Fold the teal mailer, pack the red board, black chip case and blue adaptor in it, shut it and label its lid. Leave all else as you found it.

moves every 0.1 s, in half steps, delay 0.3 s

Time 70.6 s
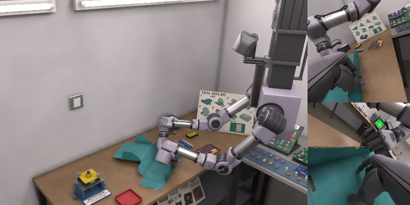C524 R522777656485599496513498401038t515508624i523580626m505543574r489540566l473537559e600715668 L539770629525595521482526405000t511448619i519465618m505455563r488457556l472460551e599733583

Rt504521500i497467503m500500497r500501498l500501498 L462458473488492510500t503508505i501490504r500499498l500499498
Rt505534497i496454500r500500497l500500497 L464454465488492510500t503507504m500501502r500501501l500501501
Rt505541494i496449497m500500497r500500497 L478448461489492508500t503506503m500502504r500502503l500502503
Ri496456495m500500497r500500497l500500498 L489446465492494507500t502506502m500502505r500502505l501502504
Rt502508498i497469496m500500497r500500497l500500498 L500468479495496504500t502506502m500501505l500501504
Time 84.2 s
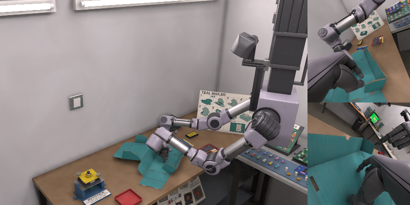C524 R521777661485599497501498400042t515508624i524586626m505543574r489540566l473538559e599711663 L523754623515598510476513404000t515463625i521444626m505457574r489460566l473462559e583729577

L421514499497478523500t503478491i498521490m500500497r500500497l500500497
L420516501498478526500t503477491i498521490r500500497
Rt510510500i500493500 L422518502498478526500t503487496i499512495m500500497r500500497
L422522502497478523500t503498499i500502499m500500497r500500497l500500498
L425526501497478523500t503499499m500500497r500500497l500500498
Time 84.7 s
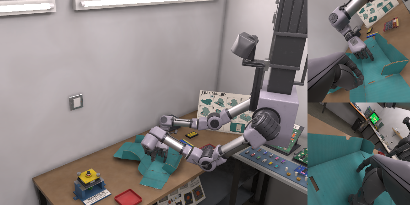C524 R521777661485599497501498400042t515508624i524586626m505543574r489540566l473538559e599711663 L503756624495600508491508401000t513456624i521450625m505457572r489460564l473462557e577724578

L430536504496478525500m500500497r500499497l500500498
Rt510511500i499492500 L443548506497480523500i500503499m500499498r500499499l500499499
L470556505499488515500r500499500
Ri499492501 L499554497499500506500t501497499
Rt510512501 L529532488499518502500m500500501r500500501
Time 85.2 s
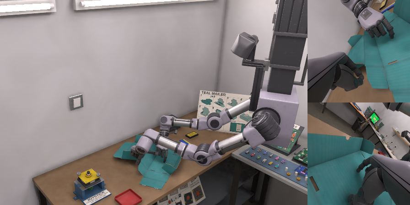C524 R521777661485599497501498400042t515508624i524586625m505543574r489540566l473538559e599712663 L482762625475597503508505400000t513458624i521449625m505457568r489460560l473462555e571717580

Rt509512500 L549508481499532502500
Ri499491500 L559498479500538500500l500500501
Rt508511500 L561500478501536498500
L561498478501522498500
L558496481
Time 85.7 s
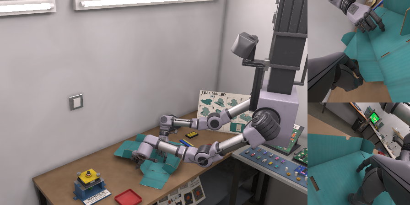C524 R521777661485599498501498400040t516509624i524586626m505543574r489540566l473538559e599712663 L483770624468595506496505400000t513458624i521449625m505456568r488459560l473461554e572719579

L538498488
Rt507511500i499491499
hold
hold
Ri499491500 L535502503503506499500
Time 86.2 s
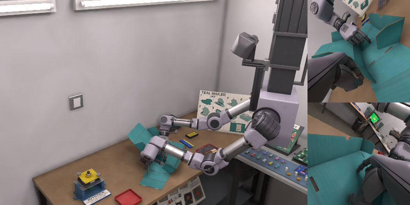C524 R521777661485599497501498400040t516509624i524585626m505543574r489540566l473538559e599712663 L494768620470595510483505402000t513458624i521449625m505456568r488459560l473461555e580727574

Rt506510500 L556498509506514501500i500502499
L564500520509520500500
Rt504511500i500497500 L557502533512524502500t502496498
Rt503512500 L545504547513524500500
Rt502511500i500499501 L527502551513524500500
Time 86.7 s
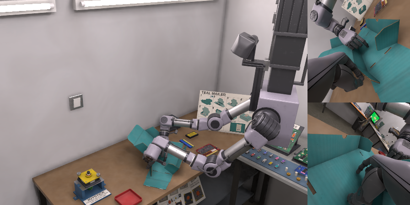C524 R522777661485599498501499400038t518508624i523579625m505543574r489540566l473538559e600712663 L500767621469594515477508403000t512460624i520453624m505456568r488459560l473461555e583730573

Rt501511500i500500501 L508502557513524500500t501497499
Ri500501501 L494506558513522500500
Rt500510500 L484510548511518501500
Ri500502501 L481514535509516500500
Rt499508500i500502500 L481514524507514499500i500501500
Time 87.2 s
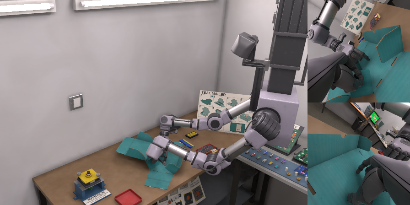C524 R521777661485599498500498400037t518510624i524580626m505543574r489540566l473538559e599712663 L507767636474591533456519412000t513459623i521450625m505456568r488459560l473461555e584729577

Ri500503500 L480514517507510499500
Rt498508500 L490510506
Rt498507500i500503500 L501506498
Rt497506500i500504500
L506502494t503487495i499512494
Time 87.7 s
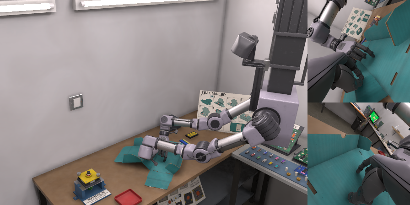C524 R522777662485599498500498400037t518511624i524582626m505543574r489540566l473538559e599712663 L501769645478588543445526420000t513458623i521449625m505456568r488459560l473461555e570715582

Ri500505501 L516488483496494500500t504476489i498523487m500500499r500500499l500500499
Rt496505500 L526472468491486500500t503483493i499516492m500500497r500499497l500499498
Ri501505501 L530466457489482499500t503494497i500505497
Rt496503501i500507501 L523460449487480500500t503507502i501492503m500500497r500499497l500499498
L511452449488482498500i501493503r500499499
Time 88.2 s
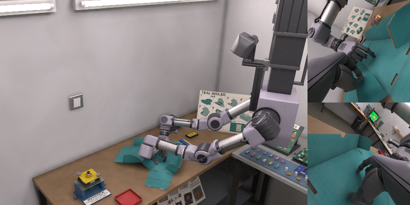C524 R522777662486599499499498400036t517511624i524582625m505543574r489540566l473538559e600712663 L502767643477588541448524418000t510452621i520455623m505456567r488459560l473461555e572717581

Rt499501501i501509501 L501446455490484497500i500494503m500500501r500500501
Rt501499500i501510500 L495462470494490499500t502505502m500500502r500501502l500501501
Rt502498500 L502488488t502505501m500500503r500501503l500501502
Rt502497500i501511499
Rt503496500i501512499
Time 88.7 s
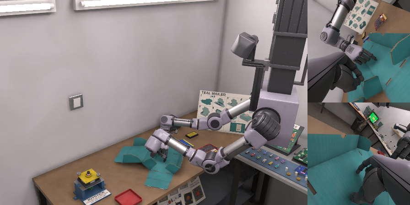C524 R522777661485599497500497400033t512513625i524581626m505543574r489540566l473538559e599712664 L504754632471592528462516409000t510452620i520454623m505456565r488458557l472460552e582728577

Rt503495501i501513500 Li500494503m500500501l500500501
Rt504495501i501513500 Lt501504501
Rt504494501i501514500 Lt501513503i501491504m500501507r500501506l500501505
Rt504493500i501515499 Lt501511503i501491503
Rt505492500 Lt501509502r500501505
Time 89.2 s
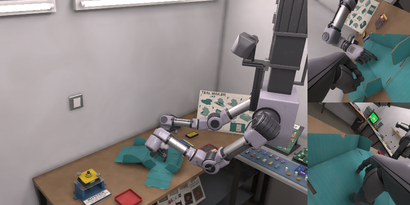C524 R521777661485599497500497400034t513513624i524581625m505543574r489540566l473538559e599712663 L504753631471592527462515409000t510454620i520454624m505456568r488459560l473461554e582728577

Rt505492501i501511499 Lt501504501i500499501
R518528496t506491501 L504498497t502504500i501492500
R518518496t506491501i500503500 L504486497t502506501i501489500
R516504499t507492501i499493501 L504482497t501508501i501487500
R513488505t508494500i499490501 L504490502t501509501i501489500
